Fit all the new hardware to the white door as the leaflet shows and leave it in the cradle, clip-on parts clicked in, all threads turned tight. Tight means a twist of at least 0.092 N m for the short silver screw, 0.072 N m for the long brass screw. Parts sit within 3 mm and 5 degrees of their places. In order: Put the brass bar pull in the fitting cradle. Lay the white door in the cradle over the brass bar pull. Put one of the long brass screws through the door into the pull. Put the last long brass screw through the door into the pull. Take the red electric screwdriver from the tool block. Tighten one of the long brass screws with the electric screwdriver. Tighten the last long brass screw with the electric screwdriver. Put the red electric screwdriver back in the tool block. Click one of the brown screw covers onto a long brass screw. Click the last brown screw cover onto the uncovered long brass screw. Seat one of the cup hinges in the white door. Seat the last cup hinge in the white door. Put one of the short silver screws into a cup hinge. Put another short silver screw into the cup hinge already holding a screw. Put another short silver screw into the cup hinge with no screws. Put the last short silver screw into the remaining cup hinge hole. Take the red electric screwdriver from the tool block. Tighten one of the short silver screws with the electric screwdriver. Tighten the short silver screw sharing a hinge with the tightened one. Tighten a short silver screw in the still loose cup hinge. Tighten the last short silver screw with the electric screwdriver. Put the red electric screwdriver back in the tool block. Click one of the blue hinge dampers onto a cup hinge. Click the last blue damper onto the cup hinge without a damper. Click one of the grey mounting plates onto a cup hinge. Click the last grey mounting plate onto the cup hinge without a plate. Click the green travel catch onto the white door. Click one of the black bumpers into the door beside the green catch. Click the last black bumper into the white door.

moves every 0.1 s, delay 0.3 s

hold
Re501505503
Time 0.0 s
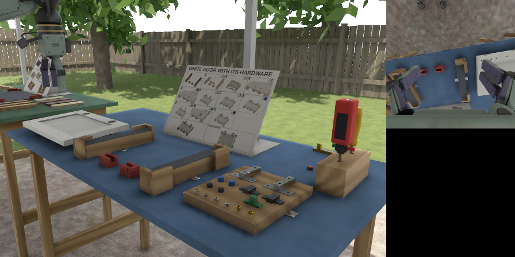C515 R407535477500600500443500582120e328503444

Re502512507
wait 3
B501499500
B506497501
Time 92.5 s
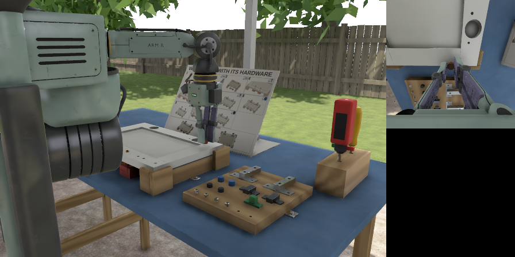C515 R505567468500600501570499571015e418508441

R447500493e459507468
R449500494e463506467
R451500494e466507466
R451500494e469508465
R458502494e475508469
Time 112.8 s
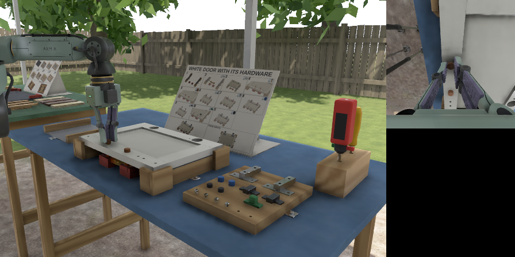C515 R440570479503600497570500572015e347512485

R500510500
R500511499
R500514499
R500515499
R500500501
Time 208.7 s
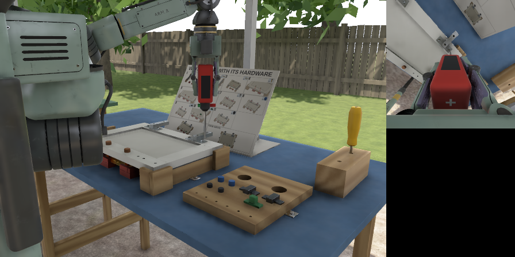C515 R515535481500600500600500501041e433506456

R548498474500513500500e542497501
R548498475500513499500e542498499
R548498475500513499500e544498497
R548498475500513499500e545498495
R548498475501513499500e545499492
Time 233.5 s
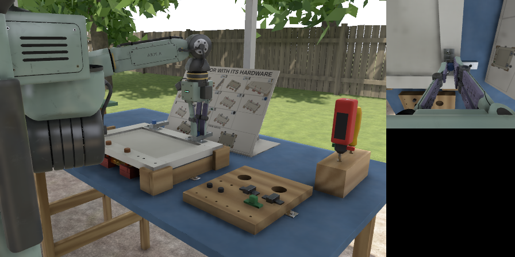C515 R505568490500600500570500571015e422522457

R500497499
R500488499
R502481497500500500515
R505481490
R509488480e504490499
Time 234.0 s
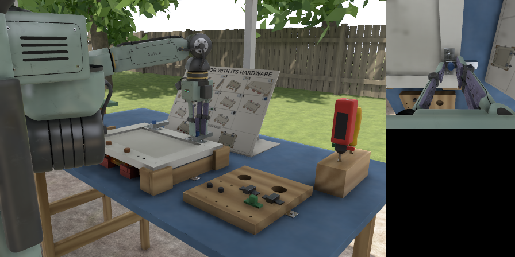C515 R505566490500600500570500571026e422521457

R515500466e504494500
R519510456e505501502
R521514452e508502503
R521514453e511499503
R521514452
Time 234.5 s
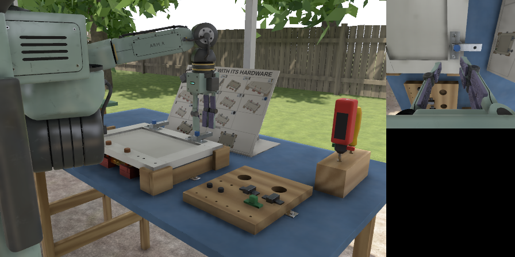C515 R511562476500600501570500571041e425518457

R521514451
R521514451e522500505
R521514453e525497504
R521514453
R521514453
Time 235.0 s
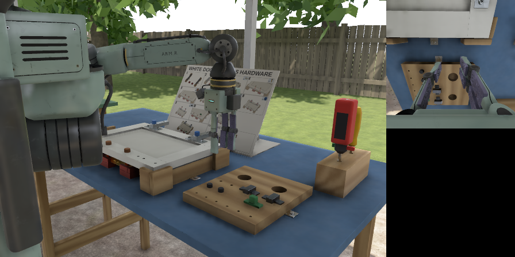C515 R523570450500600501570500571041e434517460

R520513456e533500503
R516514463e529500501
R509517477e518504501
R504516490
R502509497
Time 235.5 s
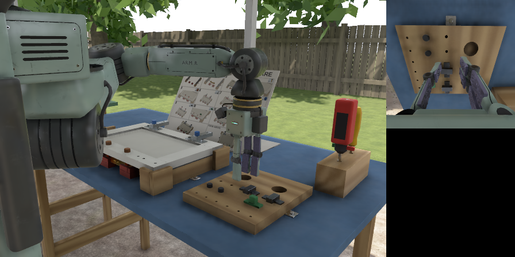C515 R534579424500600501570500571041e451517461

hold
hold
hold
hold
hold
hold
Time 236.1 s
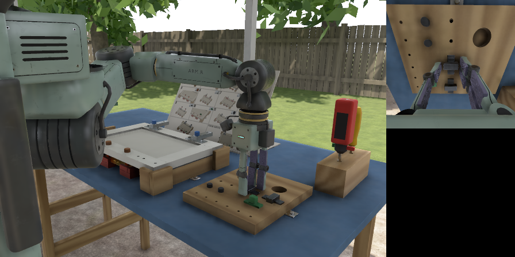C515 R535582423500600500570500571041e453519462

R500501500
hold
hold
hold
R500500500500500500480
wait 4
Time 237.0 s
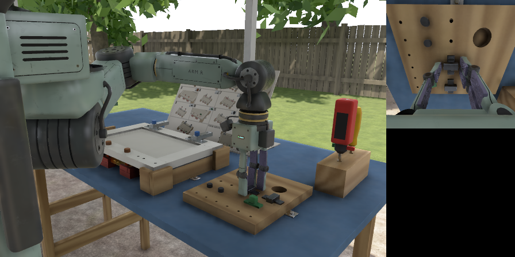C515 R535582423500600500570500571037e453519462

hold
R499497500
R499492500
R499486500
R498478502
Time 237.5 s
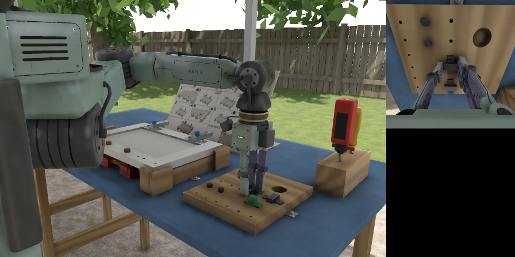C515 R535582423500600500570500571031e453519462

R493475509
R483479522e474491497
R474483533
R469488538
R468493539e457507495
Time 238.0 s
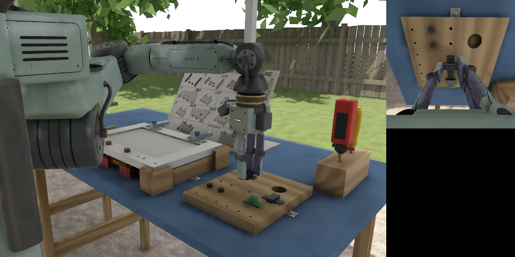C515 R529570430500600500570500571031e447515461

R469495540e461503492
R469494540
R468493539
R468494540e469505490
R468494540e472502489
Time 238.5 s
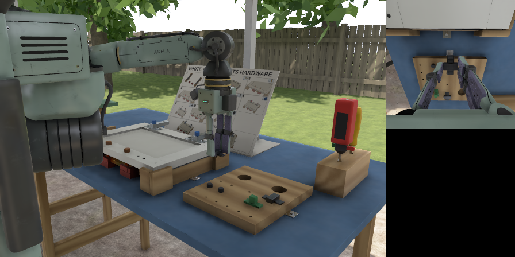C515 R514566449500600500570500571031e424518457

R469494541e475490486
R472495542e481487487
R475496545e488494492
R479498548e495502498
R483500548e501504502
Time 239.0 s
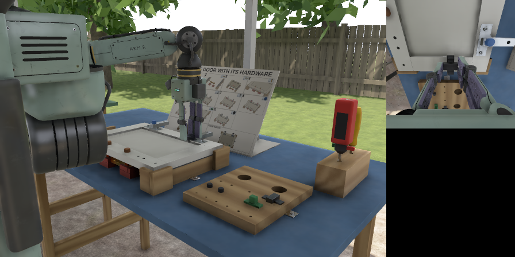C515 R497563471500600500570500571031e410517451

R486500548e506503504
R486500550501499500500e510503506
R486500550e512503507
R486500549501500500500e515502508
R486500550e519501509
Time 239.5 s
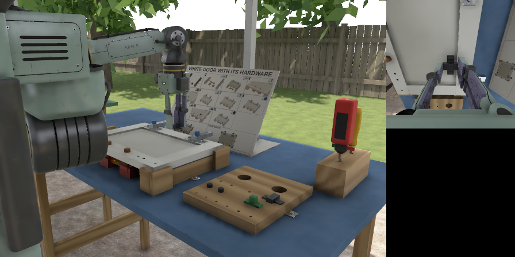C515 R486562498500600499570500572031e411519452

R487501550e523501510
R487500550e527500510
R489501543
R492503532
R496504520
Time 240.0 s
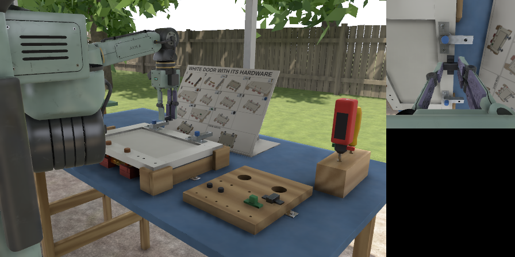C515 R478562525500600498570501572031e422520457

R499502509
hold
hold
hold
hold
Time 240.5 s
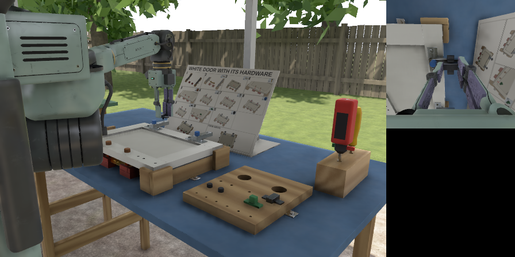C515 R475564535500600500570500572031e429521459

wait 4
R500501500
R500503500
R500504500
R500505500
R500505500501500500500
R500505500
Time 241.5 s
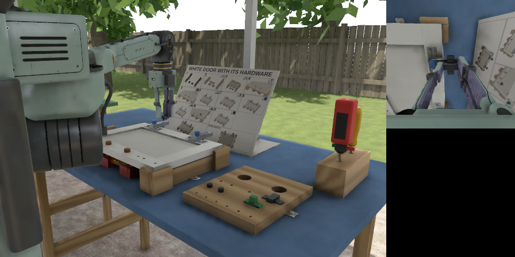C515 R476565535500600500570500572031e429521459

R500505500
R500507500
R500509500
R500511500
R500513500
R500515500
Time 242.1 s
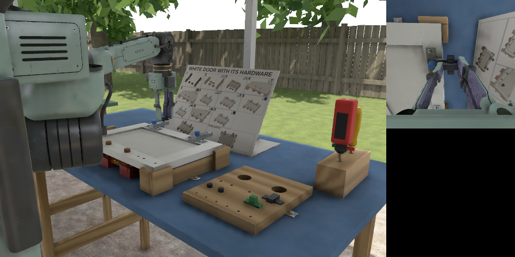C515 R476566535500600502570499572031e428522459

R500502501500500500500
R500501501499500500500
hold
hold
hold
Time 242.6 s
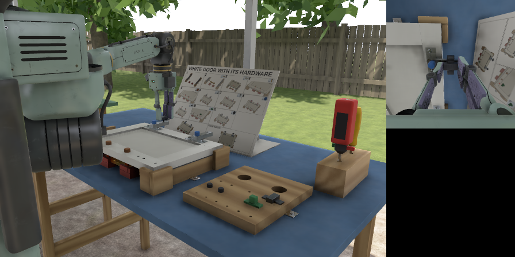C515 R476566535500600502570498572031e428522459

hold
hold
R500501499499500501500
R500504499
R500506499
R499508499
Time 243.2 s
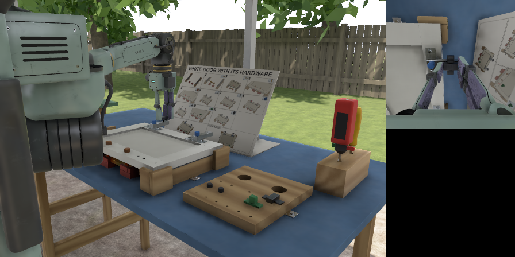C515 R476566535500600501570499572031e428522459

R499506500
R499507500
R499509500
R499512500
R499514500
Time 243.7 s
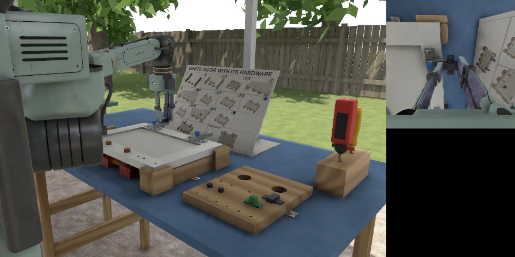C515 R476567535500600501570499572031e428523460

R499515499
R499516499
hold
hold
R500501500499500500500
hold
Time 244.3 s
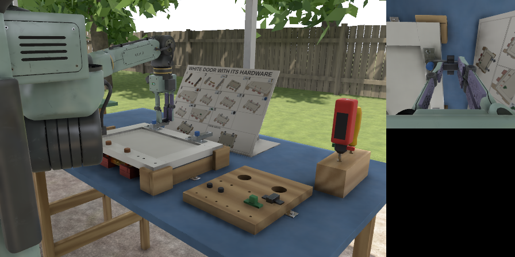C515 R476568535500600502570498572031e428524460

hold
hold
hold
hold
R499501499499500501510
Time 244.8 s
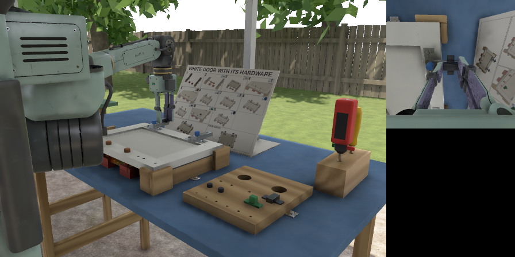C515 R476568535500600501570499572031e428524460

hold
hold
hold
R500496500
R500486500
R502483494
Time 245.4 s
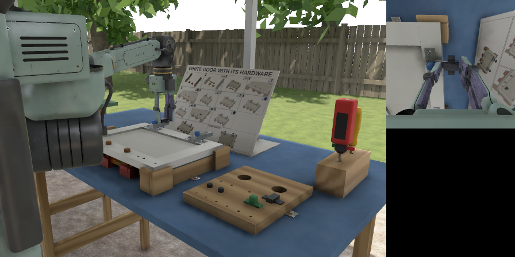C515 R476568535499600500570500572041e428524460

R506488483
R510495471e479498493
R514499459e474499491
R517500453e476499491
R518500451e481498492
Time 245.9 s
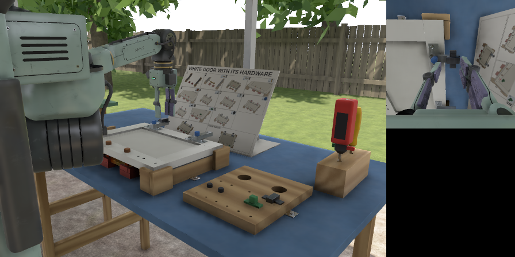C515 R478562530499600501570500572041e424521458

R518499450e484491491
R517500451e485485489
R517500450e488488491
R518500450e493494495
R519500450e496496497
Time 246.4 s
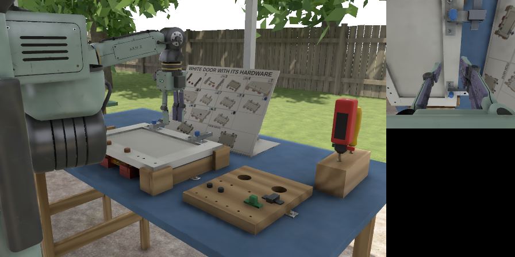C515 R488562501499600502570499572041e413517453

R518500451e499495498
R519501451e503495500
R522503452e508494502
R527505454e515496506
R530508457e521497509
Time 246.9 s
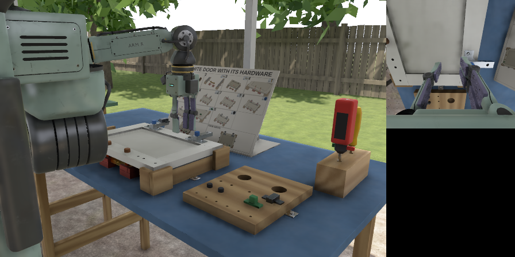C515 R496562477499600502570499572041e411514451

R533510458e528504513
R533511460e531506514
R533512461e534503512
R533511461e536499510
R533511460e540495507
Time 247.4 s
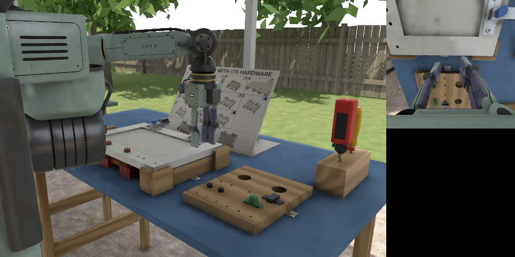C515 R514567450499600501570500572041e424514456

R533511460e540496506
R532511461e543498504
R532511461e545500502
R532511461e546499499
R530511464e544500496
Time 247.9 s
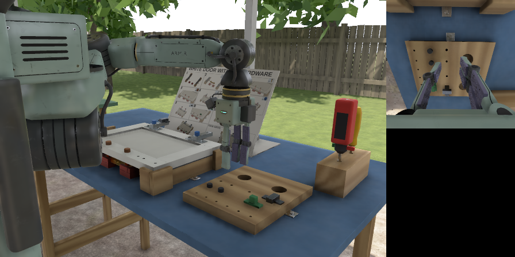C515 R530573431499600501570500572041e447512460

R524513472e534503497
R513516485e519506499
R505514494e507506501
R501507498e501504501
Re498501501
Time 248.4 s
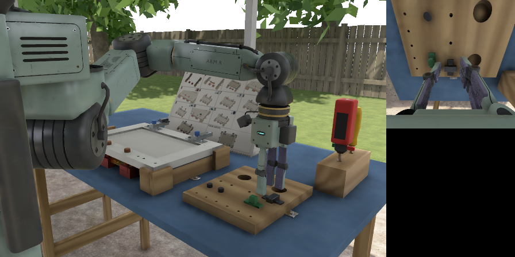C515 R545580413499600501570500572041e468512458

R500500500
hold
hold
hold
hold
hold
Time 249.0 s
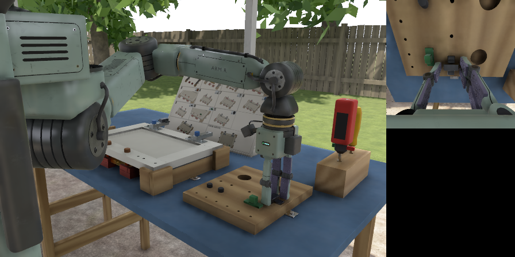C515 R546582412500600500570500572041e469513459

hold
hold
hold
hold
R500499500
hold
hold
hold
R500500500500500500480
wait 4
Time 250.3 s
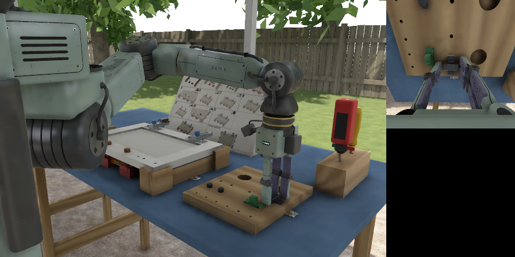C515 R546582412500600500570500572033e469513459

hold
R500497500
R500492500
R499485502
R497480507
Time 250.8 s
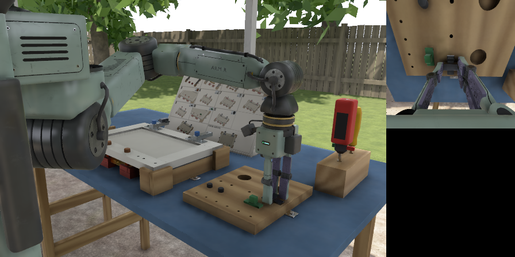C515 R546581412500600500570500572031e469513458

R493481518e482493501
R488487533e473497503
R484492543e466503505
R483494546e465504504
R483494546e468503502
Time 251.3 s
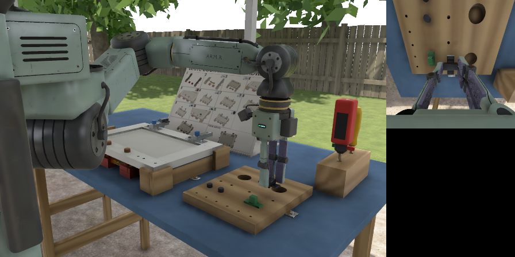C515 R543573420500600500570500571031e461510459

R483493546e471504501
R483493546e473504500
R482494547500500500500e475504499
R482493547e478502498
R483493546e482502498
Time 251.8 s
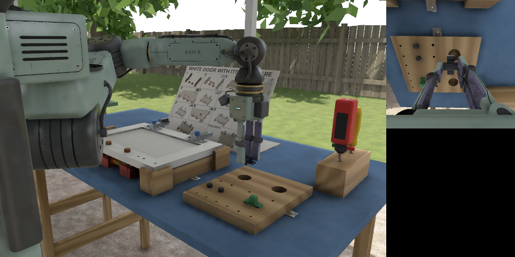C515 R533569445500600500570500572031e444513460

R482493547e485502498
R483494546e487501498
R483493547
R483494545
R483494546e495501499
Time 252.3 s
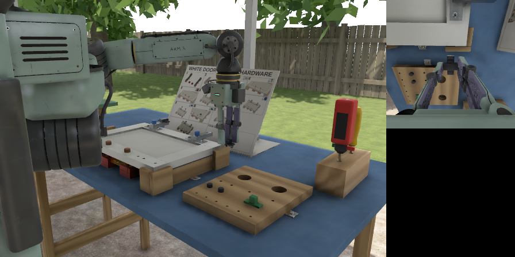C515 R523566471500600499570500572031e434515459

R484494544e498499499
R486496537e500501500
R491503524e500504501
R495506514e500504501
R499503505501501500500e499501500
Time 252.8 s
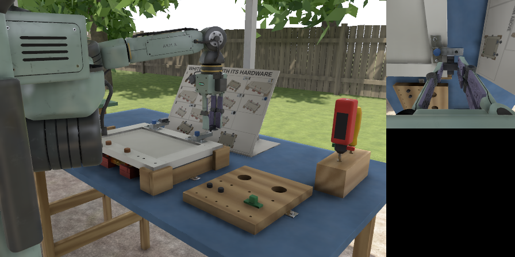C515 R514563495500600499570500572031e433516459

R500501501
hold
hold
hold
hold
hold
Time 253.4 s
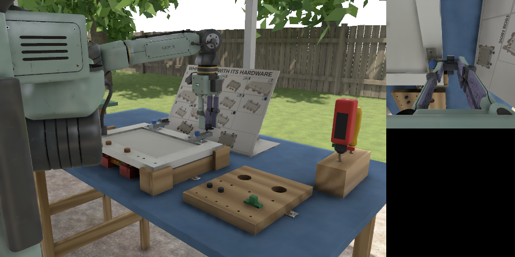C515 R513564499500600500570500571031e433517459

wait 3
R500502499499499499500
R500504499
R500505500
R501505500
R501505500
R500505500
R500505500
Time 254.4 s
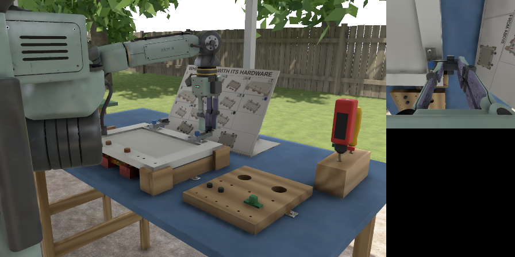C515 R513566498501600500570500572031e432518459

R500505500
R500507500
R500509500
R500511500
R500513500
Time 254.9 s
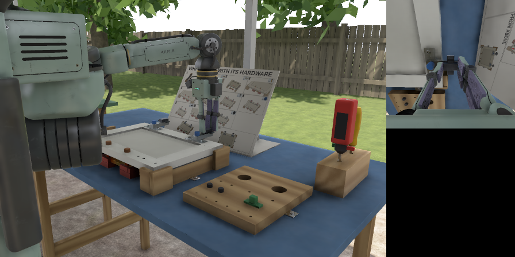C515 R513567498501600500570499572031e432519460

R500514500
R501501501500500500500
R500501500
hold
hold
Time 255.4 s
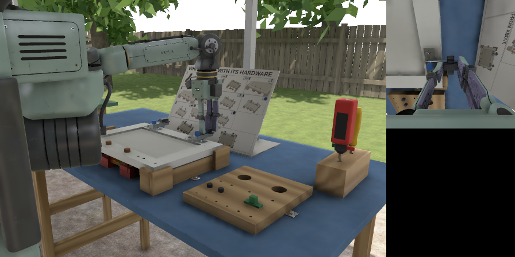C515 R513567498501600500570499572031e432520460

hold
hold
R500500500499500500510
hold
hold
hold
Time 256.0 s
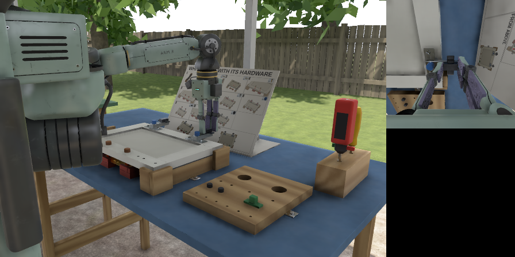C515 R513567498501600500570499572032e432520460

R500499500
R500492500
R500483499
R501479494
R503482486500500501485e501487497
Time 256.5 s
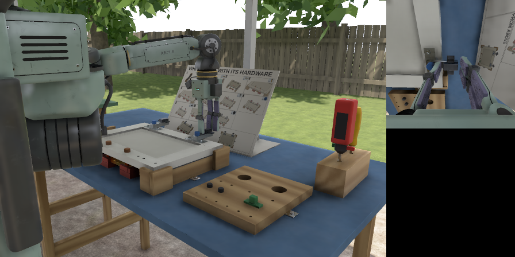C515 R513566498501600499570500572041e432519460

R507492472e498490497
R510503459e494497498
R511510453e494501499
R511511450e496500499
R512511449e500501500
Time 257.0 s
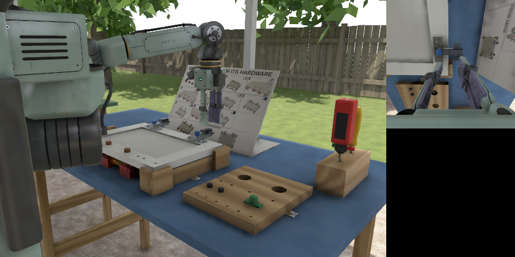C515 R516560487501600500570500572028e431515458

R512511449e504501501
R512511449e507501502
R512511451e510498502
R512511449
R512511449500500500500
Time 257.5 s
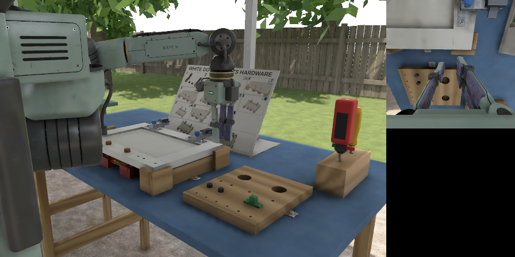C515 R522566460501600500570500572026e432515458

R512511450e521497502
R511511451e524495501
R511510450e528496501
R512510450e532496501
R511511453e532497500
